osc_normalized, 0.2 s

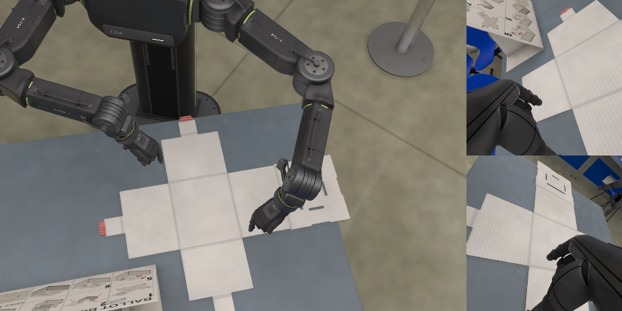R 433 80 130, -2 -19 -98, 13 97 -19, 60, tips 13 -11 103, 13 89 104, 5 36 63, -8 34 56, -18 33 50. L 553 427 130, -12 14 -98, -63 75 19, 60, tips 13 11 103, 13 -88 104, 5 -36 63, -8 -34 56, -18 -33 50. Base. Camera 1067 343 1489, -44 -2 -90, -16 98 6

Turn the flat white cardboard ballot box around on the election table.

[0.000, 0.002, -0.100, 0.000, 0.000, 0.000, -0.31, 0.001, 0.030, 0.006, 0.000, -0.019, 0.005, 0.000, 0.000, 0.000, 0.000, 0.000, 0.000, 0.000, 0.000, 0.000, 0.001, 0.000, -0.099, 0.000, 0.000, 0.000, -0.31, 0.001, -0.030, 0.006, 0.000, 0.028, 0.004, 0.000, 0.000, 0.000, 0.000, 0.000, 0.000, 0.000, 0.000, 0.000, 0.000, 0.000, 0.000]
